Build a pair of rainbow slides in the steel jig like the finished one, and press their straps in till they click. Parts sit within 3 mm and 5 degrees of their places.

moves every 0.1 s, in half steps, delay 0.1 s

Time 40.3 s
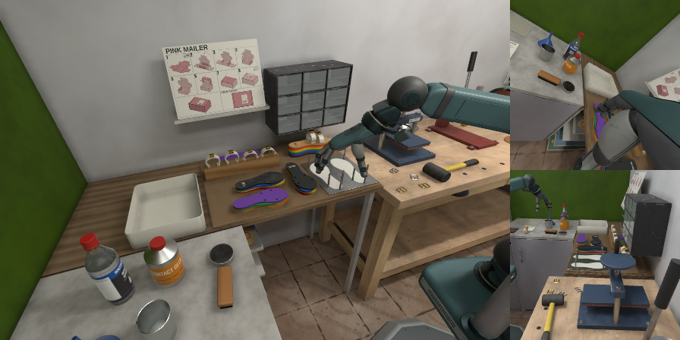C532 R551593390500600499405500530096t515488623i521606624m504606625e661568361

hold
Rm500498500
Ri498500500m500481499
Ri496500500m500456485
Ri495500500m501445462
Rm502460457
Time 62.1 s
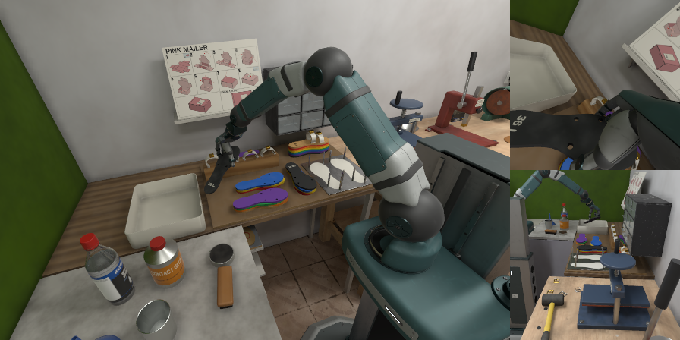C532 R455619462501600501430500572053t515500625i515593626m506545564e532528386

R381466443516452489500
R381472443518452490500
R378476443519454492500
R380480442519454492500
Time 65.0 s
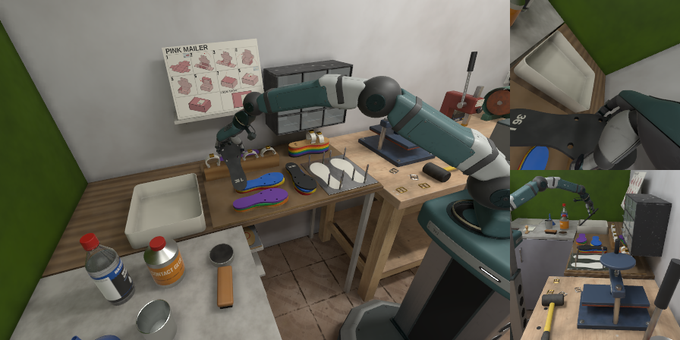C532 R475609463504595532401500512053t515500625i515593626m506545564e582547403

B426500499
B426500499
B427500499
B429500499
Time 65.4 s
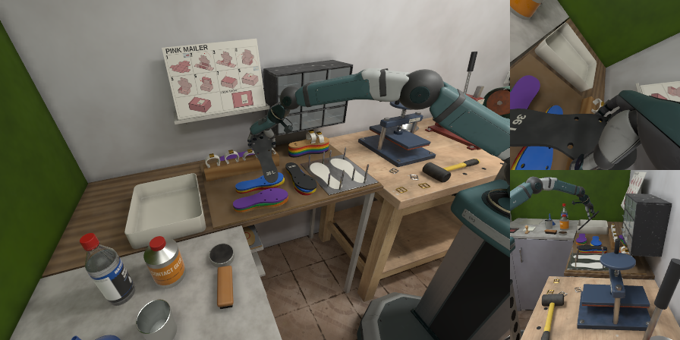C532 R510609473504595532401500512053t515500625i515593626m506545564e613547412

B432500499
B434500499
B438500499
B442500499
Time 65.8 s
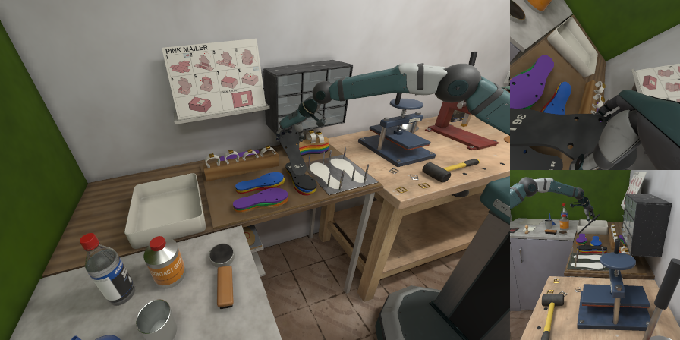C532 R534609481504595532401500513053t515500625i515593626m506545564e640547421

B446500499
B451500499
B457500499
B463500499
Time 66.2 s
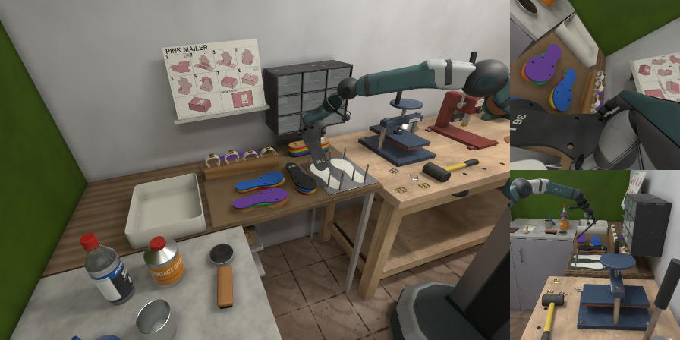C532 R556609488504595532401500513053t515500625i515593626m506545564e661547427

B469500500
B476500500
B482500500
B489500500
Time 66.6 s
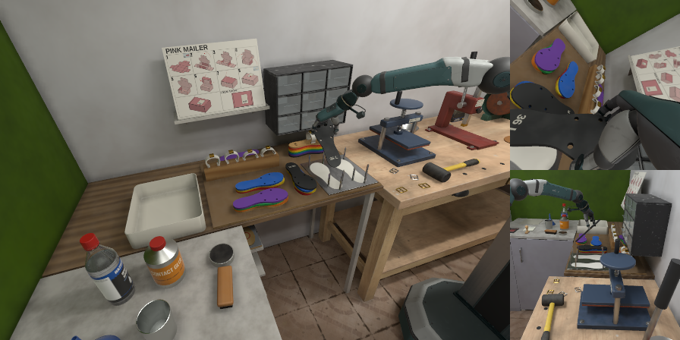C532 R568609491504595532401500513053t515500625i515593626m506545564e671547430

B495500500
hold
hold
hold
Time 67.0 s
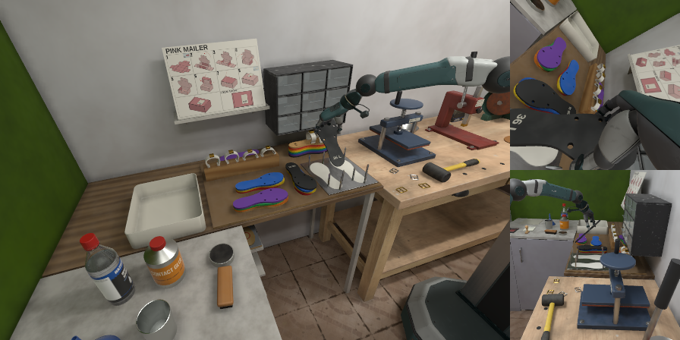C532 R570609492504595532401500513053t515500625i515593626m506545564e673547430

hold
R504510495
R506522491497502500500
R507532490
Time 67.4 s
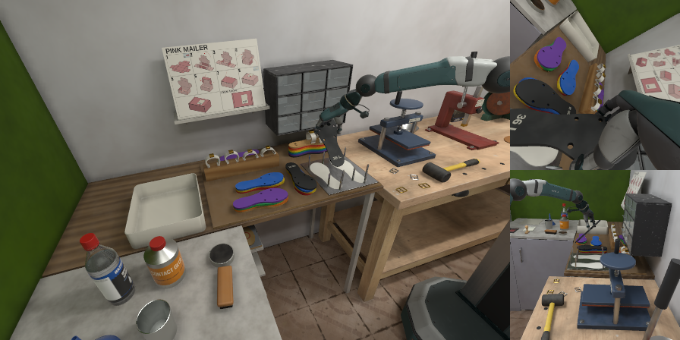C532 R570611491504595532401500513053t515500625i515593626m506545564e673546430

R507536490
R504536492
R502534496
R500542500
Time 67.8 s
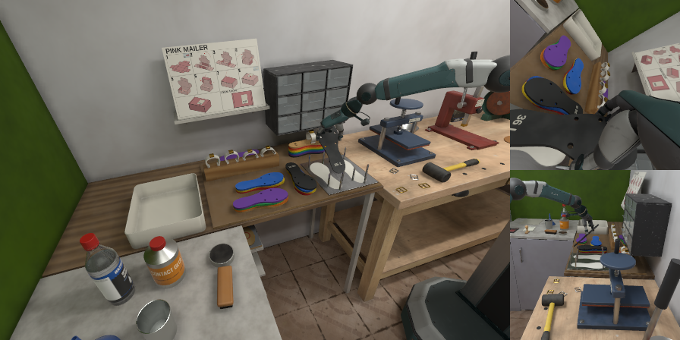C532 R572618490504595531401500514053t515500625i515593626m506545564e672546430

R500552500
R500562500
R500566500
R501556502
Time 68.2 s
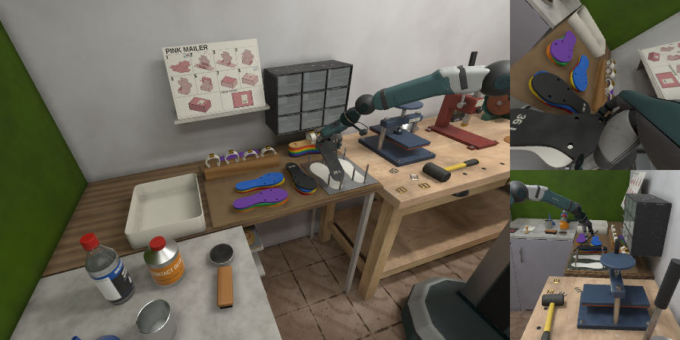C532 R572630490504595531401500514053t515500625i515593626m506545564e670551431

R500542507
R500536524503500500500
R499538540504500499500
R494544533510492500500
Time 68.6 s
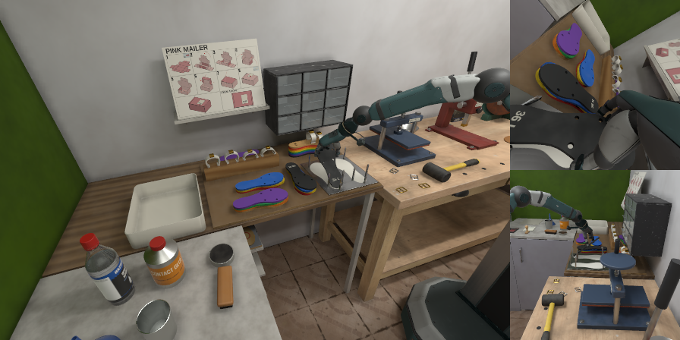C532 R572640493505595532401500514053t515500625i516593626m506545564e668558434

R488548518516484498500
R491556509514486500500
R497562510510490500500
R500566510507494500500
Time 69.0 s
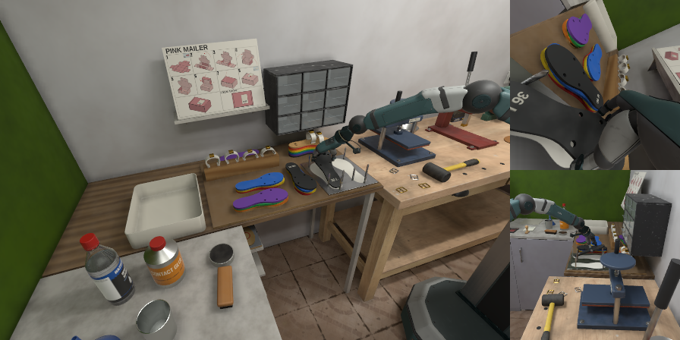C532 R570651498502591541400500506053t515500625i515592626m506545564e666566436

R499562506
R501542502
R503522500t501519500i500481500m500500499
Rt500506501i500494501
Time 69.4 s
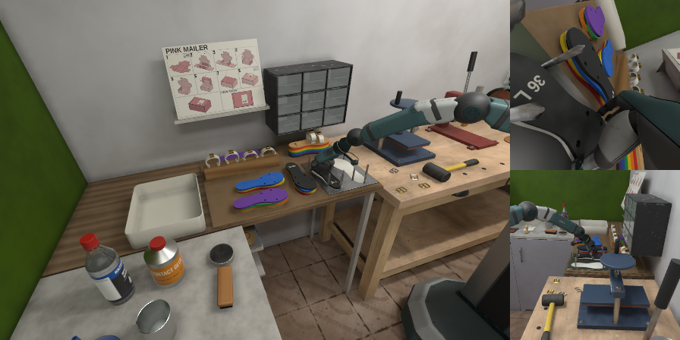C532 R569661499502590543400500503053t515501625i516592626m506545564e664572437

Rt500499500i500501500m500500501
Rt500496500i500503500m500500501
Rt500495500i500504500
Rt501492499i500508499m500499504
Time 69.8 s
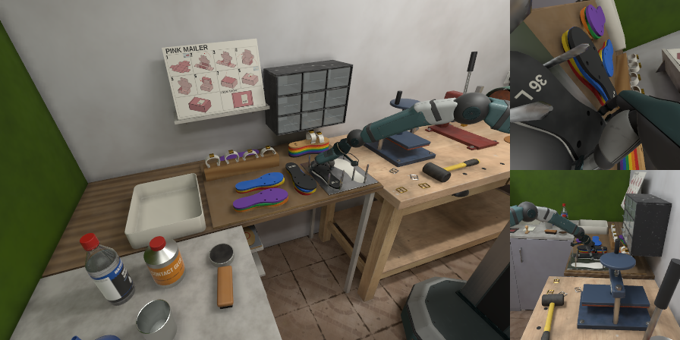C532 R569662499501590543400500503058t514497625i515596626m506545564e664572437

Ri500509498m500500506
Ri501507498m500500506
Rm500500506
Rt501499500i500501500m500499504
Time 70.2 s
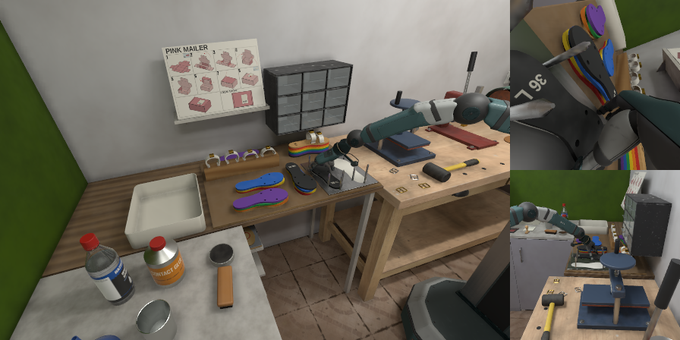C532 R570662499502590543400500504069t515491624i515604624m506544570e664573437

Ri500499500
Rt501499499m500500501
hold
hold
